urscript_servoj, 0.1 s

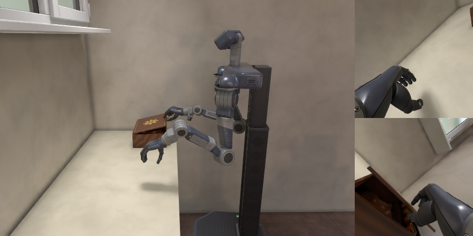R joints 8 -21 7 121 28 -20 -38, 467 -279 965, 69 -21 -69, 72 11 68, 7, tips 15 31 124, 15 63 126, 6 43 74, -10 40 67, -22 39 59. L joints 70 11 -40 115 29 -80 -24, 448 338 932, 18 -1 -98, -98 3 -18, 49, tips 15 -15 125, 21 -79 125, 4 -79 125, -13 -80 121, -28 -82 109. Torso joints 614. Base. Camera 173 1579 1542, 11 -95 -29, -99 -12 0
servoj([0.1459, -0.3587, 0.1266, 2.1094, 0.4849, -0.3569, -0.6711]) # right
rq_move(236) # right
set_thumb([0.015, 0.031, 0.124]) # right
set_index([0.015, 0.063, 0.126]) # right
set_middle([0.006, 0.043, 0.074]) # right
set_ring([-0.010, 0.040, 0.067]) # right
set_little([-0.022, 0.039, 0.059]) # right
servoj([1.2278, 0.1867, -0.6945, 2.0032, 0.5080, -1.3957, -0.4214]) # left
rq_move(124) # left
set_thumb([0.015, -0.015, 0.125]) # left
set_index([0.021, -0.079, 0.125]) # left
set_middle([0.004, -0.079, 0.125]) # left
set_ring([-0.013, -0.080, 0.121]) # left
set_little([-0.028, -0.082, 0.109]) # left
set_torso([0.614])
set_base([0.000, 0.000, 0.0000])

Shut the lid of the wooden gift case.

servoj([0.1156, -0.3730, 0.1492, 2.0894, 0.5247, -0.3150, -0.6973]) # right
rq_move(239) # right
set_thumb([0.015, 0.032, 0.125]) # right
set_index([0.015, 0.062, 0.125]) # right
set_ring([-0.010, 0.041, 0.066]) # right
set_little([-0.021, 0.040, 0.059]) # right
set_index([0.021, -0.078, 0.125]) # left
set_middle([0.004, -0.078, 0.125]) # left
set_ring([-0.013, -0.079, 0.121]) # left
